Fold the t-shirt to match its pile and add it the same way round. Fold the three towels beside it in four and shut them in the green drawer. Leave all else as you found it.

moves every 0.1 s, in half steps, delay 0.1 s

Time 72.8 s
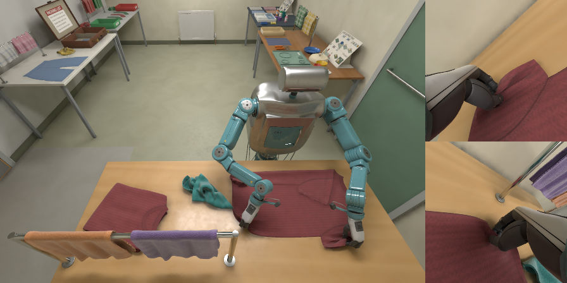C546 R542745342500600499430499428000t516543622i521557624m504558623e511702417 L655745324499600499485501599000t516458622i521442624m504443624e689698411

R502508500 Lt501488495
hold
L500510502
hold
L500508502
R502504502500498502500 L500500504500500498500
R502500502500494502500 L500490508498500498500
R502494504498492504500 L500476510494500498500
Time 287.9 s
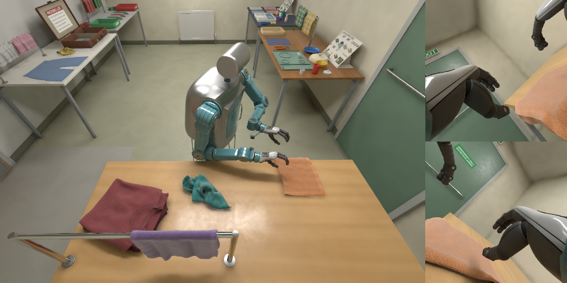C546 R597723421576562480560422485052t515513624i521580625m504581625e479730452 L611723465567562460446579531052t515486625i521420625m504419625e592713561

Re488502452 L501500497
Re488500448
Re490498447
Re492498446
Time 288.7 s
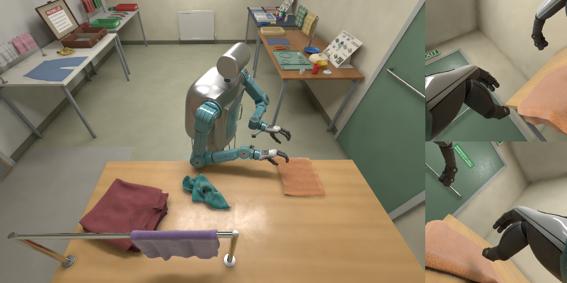C546 R597723422576562480560421485053t515513624i521581625m504581625e476729433 L612723465568562460447579531053t515487625i521420625m504419625e592713561

R502500508501502497500t500499500i500501500m500501500e505490451 L506500508499502498500t500501500i500499500m500499500
R506498535499506494500e510506520 L522498527497506495500
R508498556499508494500t500498500 L534498541496508493500t500502500i500498500
R507498555499508494500i500501500m500501500 L534500541497508495500m500499500
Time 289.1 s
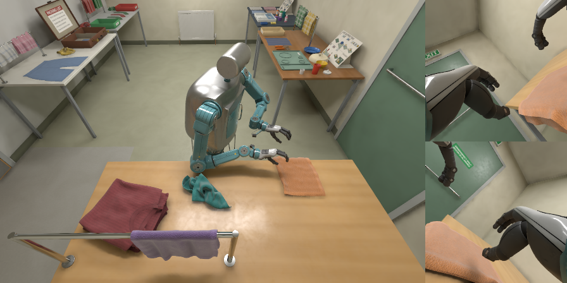C546 R598723424577560478558420484054t515513624i521581625m504581625e476728426 L614723467568560458449580532054t515487625i521419625m504419625e593711565

R504500536t500499500e508508547 L522500527498506496500
R503500516499502498500e504502513 L510500511
R502500504e502500499 L504500503
hold
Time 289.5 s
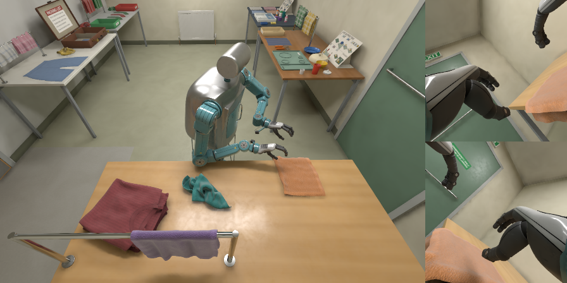C546 R599722433578557475554418482056t515511624i521582625m504582625e478730437 L619722473568557454453582532056t515489625i521418625m504418625e595706574

hold
B500502498
B500509492
B500520481
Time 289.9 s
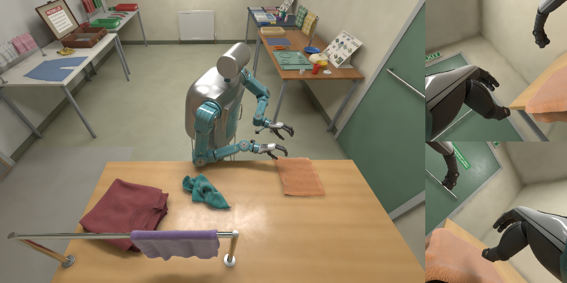C546 R599722433578557475554418482056t515511624i521582625m504582625e478730437 L619722473568558454453582533056t515489625i521418625m504418625e595706574

B500532470
B500542460
B501550453
B501557446
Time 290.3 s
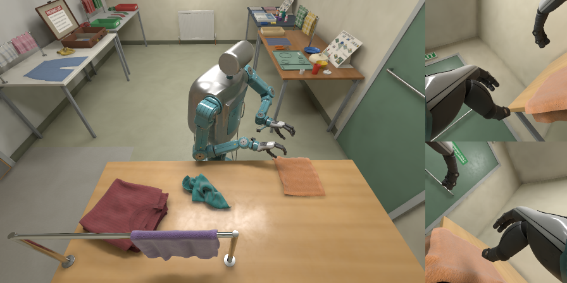C546 R598722436575557468553418477056t515511624i521582625m504582625e478730451 L621722475564558448456582537056t515489625i521418625m504418625e606706577

B501561442
B502563440
B502563440
B502561442
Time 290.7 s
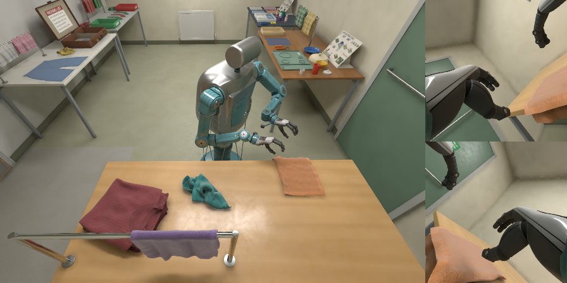C546 R597722443569557455548418469056t515511624i521582625m504582625e482730479 L627722477554557438463582544056t515489625i521418625m504418625e630706580

B501557446
B501550452
B501541461
B500531470
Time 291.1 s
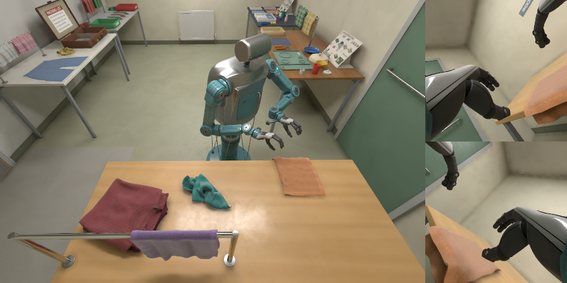C546 R598722450560557444542418461056t515511624i521582625m504582625e490730505 L633722479542557430471582549056t515489625i521418625m504418625e654706580

B500520480
B500509491
B500506494
B500512487
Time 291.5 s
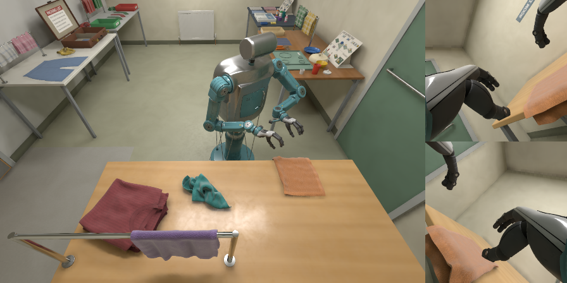C546 R599722452556557440539418458056t515511624i521582625m504582625e495730515 L636722478537558427474582551056t515489625i521418625m504418625e663706578

B501524475
B503535464
B504545454
B505552446
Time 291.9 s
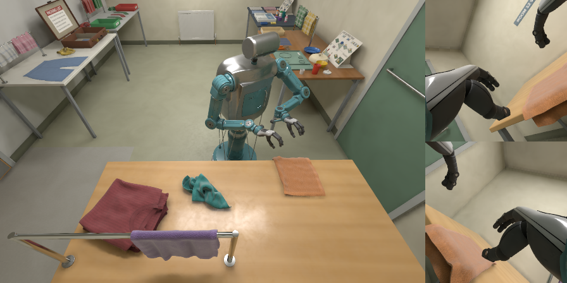C546 R599722454552557437536418456056t515511624i521582625m504582625e499730523 L637722477532557425478582553056t515489625i521418625m504418625e672706575

B505558440
B506562435
B507564433
B507564432
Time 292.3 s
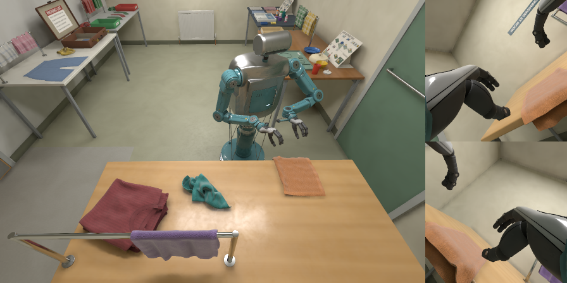C546 R601722459538557427526418449056t515511624i521582625m504582625e520730550 L643722474516557420489582556056t515489625i521418625m504418625e700706560

B507562434
B506559438
B505554444
B505546451
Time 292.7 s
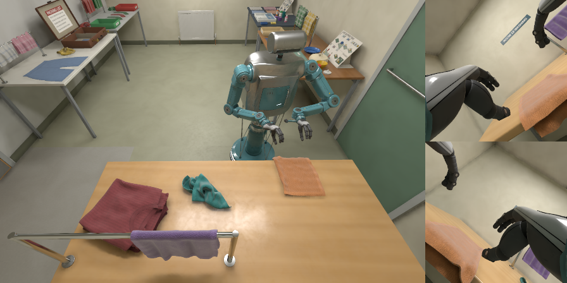C546 R603722462522557421516418445056t515511624i521582625m504582625e542730567 L648722468499557418501582557056t515489625i521418625m504418625e720706542

B504538460
B502528470
B501518480
B500508491
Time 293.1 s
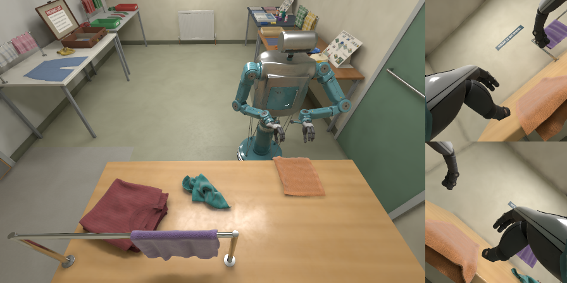C546 R605722464513557419509418443056t515511624i521582625m504582625e554730574 L650722465490558419507582557056t515489625i521418625m504418625e729706532

hold
hold
hold
hold
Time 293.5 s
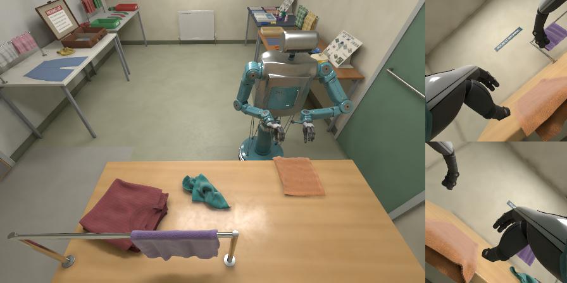C546 R605722464512557419509418443056t515511624i521582625m504582625e554730575 L650722465489558419508582557056t515489625i521418625m504418625e729706532

hold
hold
R498508500498500500500t500499500i500501500m500501500e502500504 L498508500498500500500t500501500i500499500m500499500
R498518500494500500500t500498500i500503500m500502500e504500510 L496518500494502500500t500503500i500497500m500497500
R498528498492498498500t500497500m500503500e506498514 L492530500492502502500
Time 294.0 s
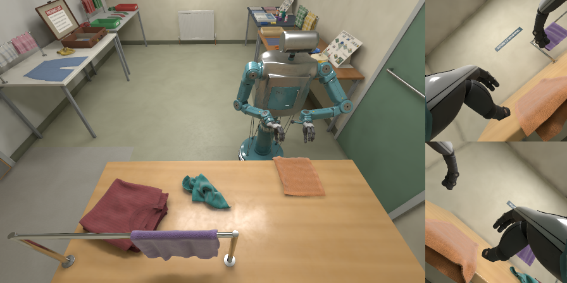C546 R605723464512556418508417444056t515511624i521582625m504583625e554730576 L650723465489557418508582556057t515489625i521417625m504417625e729707532

R498538498490498498500e502498510 L490536498490502502500
R498544498488498498500t500496500i500503500m500504500e492498500 L490542496488502502500t500503500i500497500m500497500
R498546496488498498500t500498500i500502500m500502500e476498484 L490546494488502502500
R498546494488498498500t500495500i500505500m500505500e464498468 L492546494488502502500t500505500i500495500m500495500
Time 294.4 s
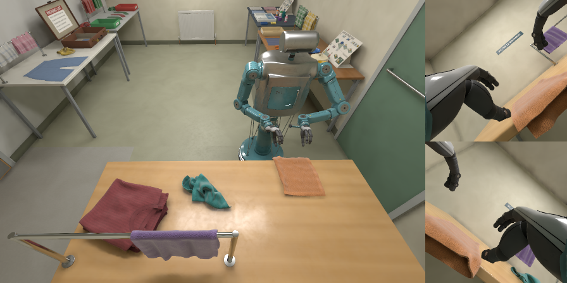C546 R604730464514551415508414450062t515508624i521585625m504586625e554730577 L648730464487550415508586550062t515492625i521415625m504415625e726710533

R498546492486498498500t500498500i500502500m500502500e462496460 L492544492486504502500t500503500i500497500m500497500
R498544492486498498500t500495500i500505500m500505500 L492546492488504502500t500505500i500496500m500495500
R496544490488498496500t500498500i500502500m500501500 L494548492490502502500m500497500
R496548488492498496500t500495500i500505500m500504500 L496548488490500502500t500504500i500496500m500496500
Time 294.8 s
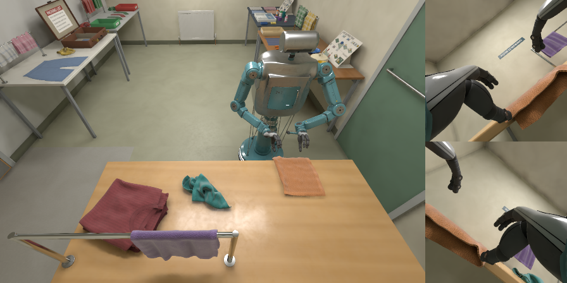C546 R604740462515542410508409459070t515505624i522589625m504590625e547729569 L646740462485542410507591541071t515496625i522410626m504410625e720714533

R498548484492500498500t500498500i500502500m500502500 L496546482492500502500t500503500
R498540480494500500500t500496500i500504500m500504500 L496540480494500502500t500503500i500497500m501497500
R500528476494500500500 L496530476496500502500
R502518470 L496518470498500500500
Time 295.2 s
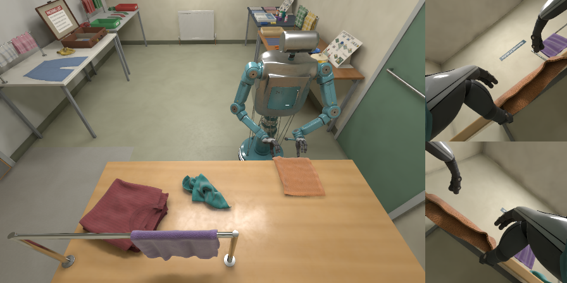C546 R603750458517535408506406466079t515500624i522594625m504594625e548729558 L645750458484535408506594534080t515501625i522406626m504406625e711718532

R504512464 L496510464m500499500
R506506460 L496506460
R506504460 L496504460
R504502466 L496502466
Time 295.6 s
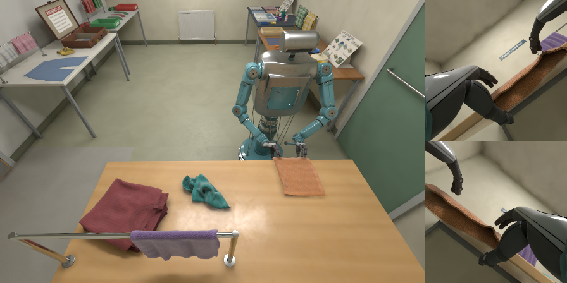C546 R604752451517534407506406467081t515499624i522595625m504595625e551728552 L644752451484534407506594534081t515501625i522405626m504405625e707718530

R502500474 L498500474
R502500486 L498500486
hold
L500500500
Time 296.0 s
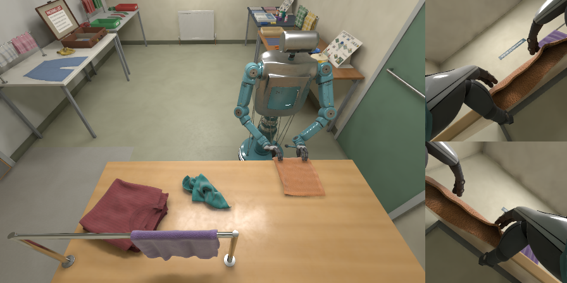C546 R605752445517534407506406467081t515499624i522595625m504595625e553728547 L644752446484534408506594534082t515501625i522405626m504405625e704717527

hold
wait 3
R498502500
hold
hold
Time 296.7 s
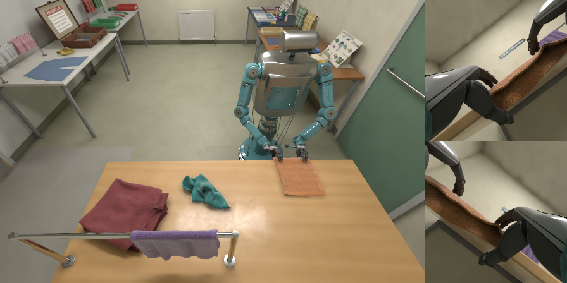C546 R605753446517534407506406467081t515499624i522595625m504595625e553728547 L644752446484535408506594534082t515501625i522405626m504405625e704717527

hold
R500498502t500501500i499498500m500499500 L500498502i499500500
R500496504t500503500i499496500m500497500 L500498504t501495501i499504501m500502500
R500494504i500498500m500499500 L500496506t501496500i500504500m500505500
R500492504t501509501i500495501m500497500 L500494506498498500500
R500492506t500504500i500495500m500496500 L500492506t500499499m500505500
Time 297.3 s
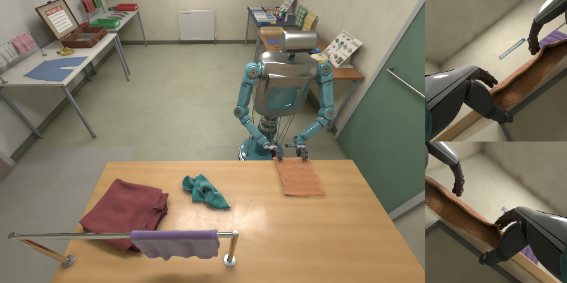C546 R605752446517534407506406466077t515501624i521592625m504593625e552728548 L644752447484535408506594534076t515498625i521408626m504406625e705717528

R500492508t500504500i500495500m500495500 L500492506t500496500i500503500m500505500
R500492508t500502500i500497500m500495500 L502492506i500504500m500505500
R500492506t500506500i500495500m500493500 L500492506t500493500i500506500m500505500
R500492504t500504500m500495500 L500492504t500491500i500509500m500505500e506496494
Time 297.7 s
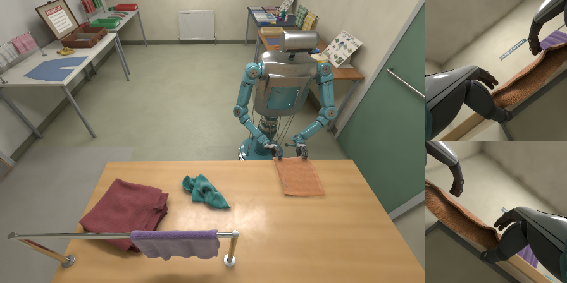C546 R605750448517534408506406466067t515506625i521587625m504588625e551728550 L644750448485534407506594533068t515495625i521412626m504413625e706717528

R500492504t500505500i500494500m500493500 L500492504t500490500i500506500m500507500
R500492504t500509500i500495500m500495500 L500492504t500491500i500504500
R500490502t500506500i500493500m500493500 L500492504t500496500i500505500m500507500
R498492502t500509500m500495500 L500492502t500497500i500505500
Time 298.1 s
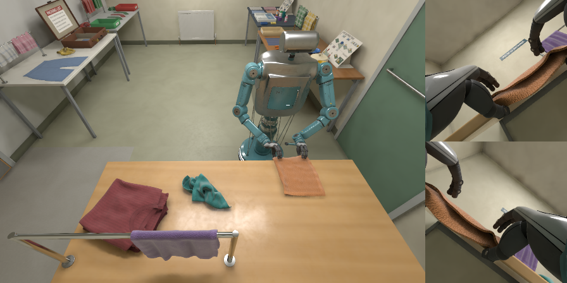C546 R605748449517534408506406466053t515512625i521581626m504581625e550728551 L644748449485534407506594533050t515485625i521419626m504420625e708716528

R498492502t500505500i500493500m500493500e500502510 L502492502t500495500i500507500m500507500
R500494502t500509500 L502494502t500491500i500506500
R502496504t500505500i500493500m500493500 L500496502t500494500i500508500m500507500
Rt500504500i500494500 L500498502t500495500
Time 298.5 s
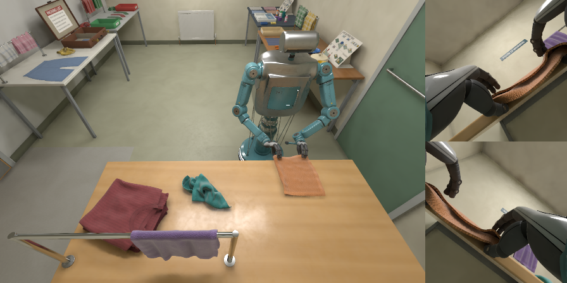C546 R605747449517534407506406466035t515522625i521573626m504573625e550729553 L644747449485534407506594533035t515478625i521427626m505428625e709716528

R498500502t500505500i500492500m500493500 L500500504t500495500i500506500m500507500
R498500502t500505500 Lt500495500i500506500
R500500504t500505500i500494500m500495500 L500500502t500494500i500506500m500505500
R500500502t500506500m500495500 Lt499495500i500505500m500505500
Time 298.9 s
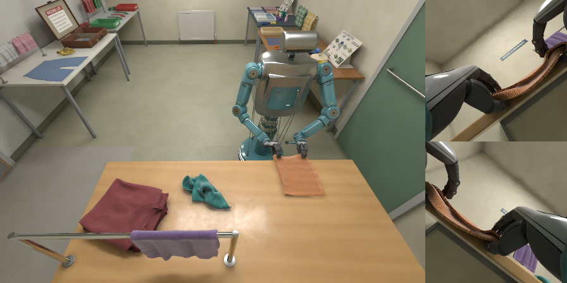C546 R604746450517534407506406467022t516527625i521564626m504566625e550729553 L644747450485534407506594533023t516472625i521435626m505435625e709716528

Rt500505498i500496499m500498499 Lt500495499i500504499m500502500
Rt501513496i500491497m500495498 Lt500497500i500503500m500502500
Rt501519493i500487495m500493497 L500500502t500496499i500503499
Lt500492498i500505499m500503499
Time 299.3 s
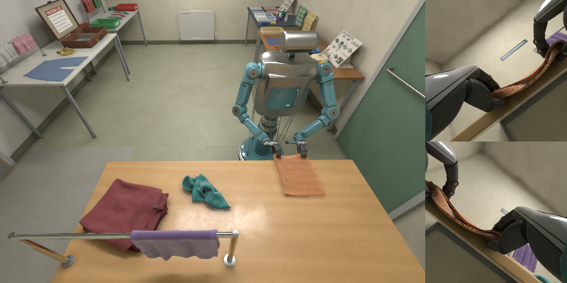C546 R604746450517534407506406467007t516537623i521557624m504561624e550729553 L644747450485534407506594533013t515467625i521440626m505438626e709716528

R500500502i499491497 Lt501487496i499509497m500505498
Lt501490497i499507498
Lt500494498i500505498
Rt500511496 Lt500496499i500504499m500501500
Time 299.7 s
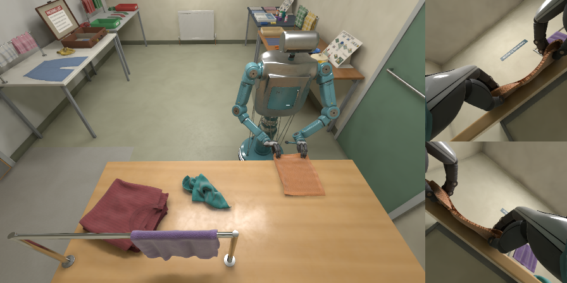C546 R604746450517534407506406467004t516538623i521557624m504558624e550729553 L644747450485534407506594533005t516462623i521443625m505441625e709716528

Rt500510497i500492498m500498500 Lt500497499i500503499
Rt500508498i500493498 Lt500498499
Rt500510497i500492498
Rt501514495i500490496m501496499 Lt501492498i500506498m500503499
Ri500489496 Lt501486495i499510496m500505498
Rm500496499 Lt501484494i499511496
Ri499489496
Rt500515494m500496498 Lm500504498
Li500512496
Rm501496498
Lt502484494
Lm500505498
hold
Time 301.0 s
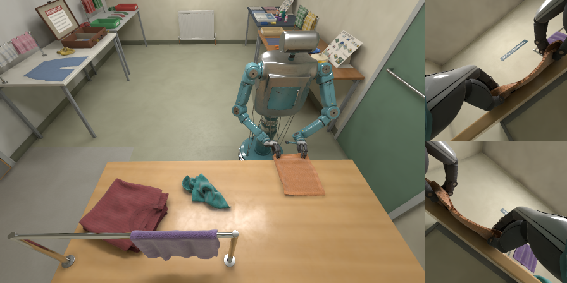C546 R604746450517534407506406467003t517538623i521556625m505557624e550729554 L644746450485534407506594533003t516462623i521444625m504443624e709716528

hold
R500492496504500500500 L500492496502500500500
R500480494506500500500 L502480494506498500500
R498468492506500500500 L502466490508498500500
R498460488508500502500 L502458488508500498500
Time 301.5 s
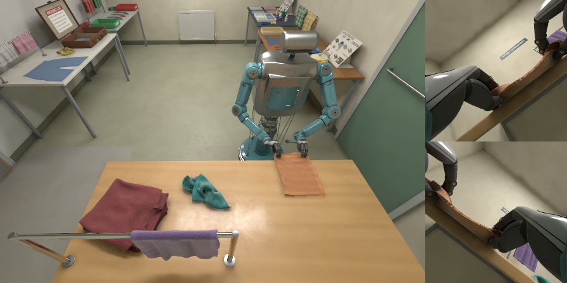C546 R604743449517537409506407463003t517538623i521556625m505557624e549729555 L644743449485537408505593537003t516462623i521444625m504443624e712715528

R498452488512502502500 L502452488510500498500
R500448490512502502500t500516494 L502448490512498498500
R498446492512502502500 L500444492512498498500e524476486
R498444494510502502500e542506524 L500444494512500498500
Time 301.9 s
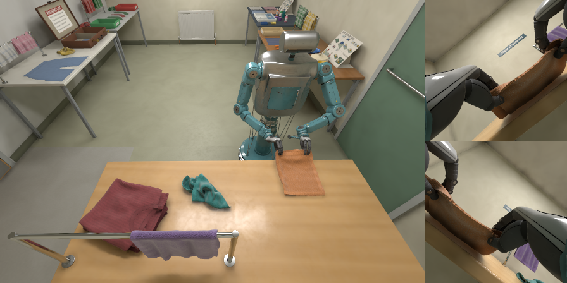C546 R604734447515544412507410456003t517538623i521556625m505556624e553730559 L645734447487544411506590544003t516462623i521444625m504443624e716712527

R498442496510502502500i499488496e512500502 L500446496512500498500
R500442498510502502500m500496499e472494476 L500446498512498498500
R500446500512502502500 L500446500512498498500
R500448498514502502500m500495498 L500444498512498498500
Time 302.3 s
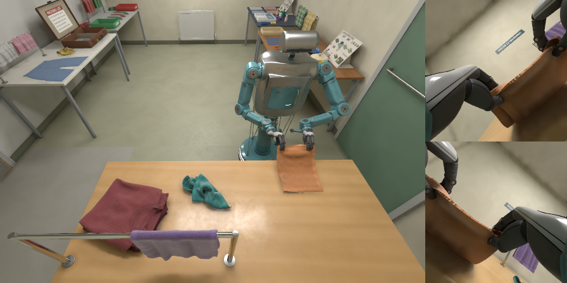C546 R604721446514551415507414449003t517538623i521555625m505556624e556730560 L645722447488552416507585552003t516462623i521444625m504444624e721707524

R502448498514500502500t501517493 L500444498512498498500
R500446500514500502500i499488495 L500444498512498498500
R500446500512502502500 L500444498512498498500e502474476
R500446498512502502500 L500444498512498498500e500472474
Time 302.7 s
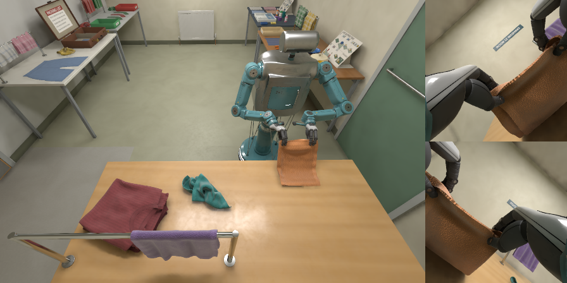C546 R604709446512560421508420440003t517537624i522555625m505555624e548726547 L644709447490561421508579560003t516462624i521444625m504444624e722701519

R500446498514502502500 L500446500512498498500e498474474
R500446500514502502500 L500446500512498500500e496472474
R502444502512500502500 L500442500512498500500
R500438502510500502500 L500438502510498498500t501482493
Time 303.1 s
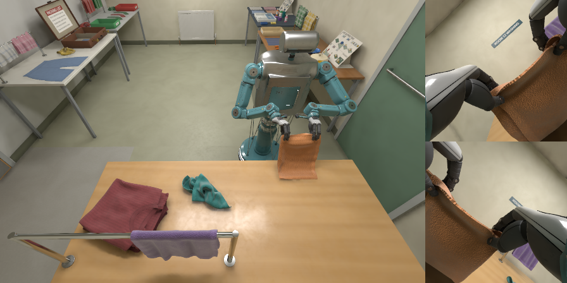C546 R604699446510567427508426433003t517537624i522555625m505555624e548724538 L645699447491567426507574567003t516462624i521445625m504444624e722697515

R500434504512502502500 L498436506510498498500
R500432508512502502500 L500434508512498498500e488462470
R500436512512502502500 L500436512512500498500e490458470
R500442516512502502500e519464444 L500442516512500498500e488462474
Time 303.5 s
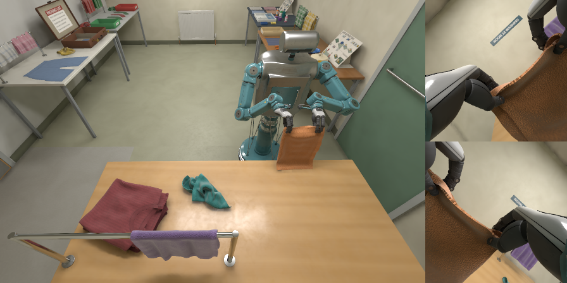C546 R604685448509573432509432427003t517537624i522555625m505555624e552718526 L645685448493573432508568573003t516462624i521445625m504444624e720690509

R500456518512502502500e506462450 L500454518512498498500e486472478
R500470520512500500500e496464458 L500468520512498500500e486478482
R500490522510500500500e496478476 L500490524510498500500i499511496
R500506522510500502500 L500508524510500498500
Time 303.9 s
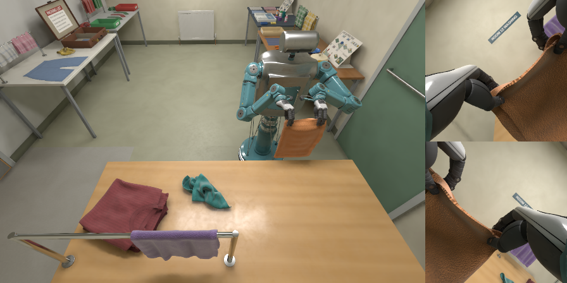C546 R604677452508579439509438422003t517537624i522554625m505555624e554711516 L644677453494579439507562578003t516463624i521445625m504444624e717683504

R500524514 L500524514
R500536504 L500536502
R500540496e498528534 L500540496m500504499
R500534494 L500534494
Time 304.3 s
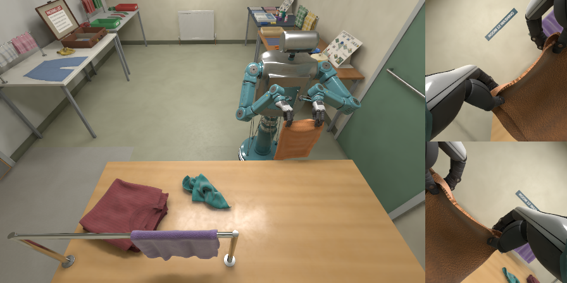C546 R604682455507581442510441420003t517537624i522554625m505555624e553712517 L644682455494581442508559581003t516463624i521445625m504444624e717685505

R500520498 L502520496
L500508498i499511495m500504498
L500502500
hold
